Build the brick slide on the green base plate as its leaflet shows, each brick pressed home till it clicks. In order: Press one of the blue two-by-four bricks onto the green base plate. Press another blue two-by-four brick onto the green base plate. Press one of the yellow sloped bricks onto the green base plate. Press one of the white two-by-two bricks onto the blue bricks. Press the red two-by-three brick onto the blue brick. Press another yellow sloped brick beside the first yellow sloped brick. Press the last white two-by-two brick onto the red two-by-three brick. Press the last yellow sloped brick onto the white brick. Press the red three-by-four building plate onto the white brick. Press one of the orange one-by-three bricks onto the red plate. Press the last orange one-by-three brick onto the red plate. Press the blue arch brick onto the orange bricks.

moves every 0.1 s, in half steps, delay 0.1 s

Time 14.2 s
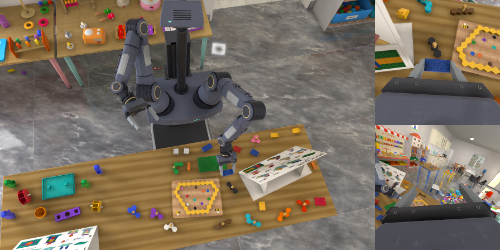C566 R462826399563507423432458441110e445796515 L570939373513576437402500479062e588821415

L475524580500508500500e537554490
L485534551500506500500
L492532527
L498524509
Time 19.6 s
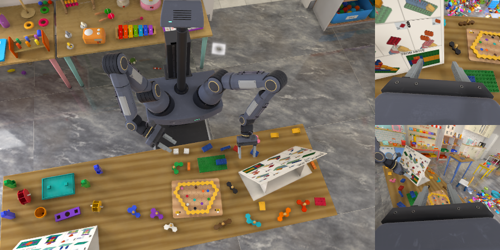C566 R493865383586529457465472411048e427783449 L599922391507566425400500490073e615810452

R558584501513476511500
R560586509511476512500
R559586515511476512500
R557588524511476512500
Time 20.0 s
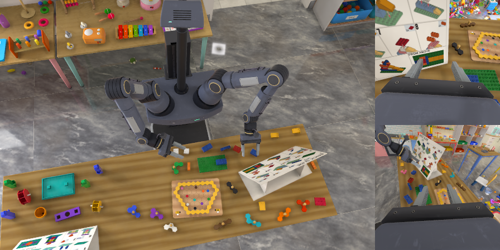C566 R507884382589539476484478404048e431791423 L602921392507565424400500491073e617810457

R554584531509474514500
R552582537507474515500
R553584543507474515500
R550582548507474515500
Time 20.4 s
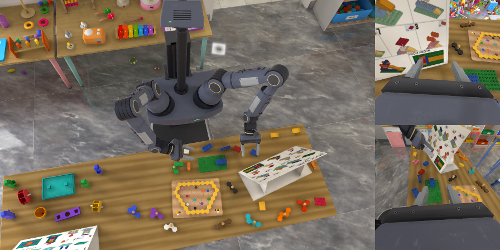C566 R519903388587549497506485401048e442802404 L602921392507565424400500491073e617810457

R547580553506474515500
R545578555506474515500
R544578558506474515500
R542578560504474516500
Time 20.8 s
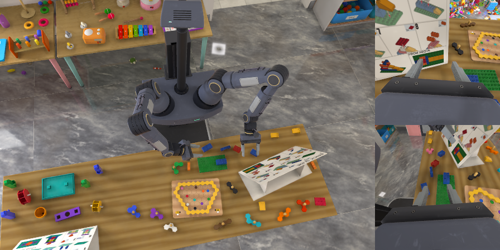C566 R531921399580558517527492404048e456814393 L602921392507565424400500491073e617810457

R541572560502474516500e592546489
R532560552501478514500
R524548542500482510500
R515532527499488506500
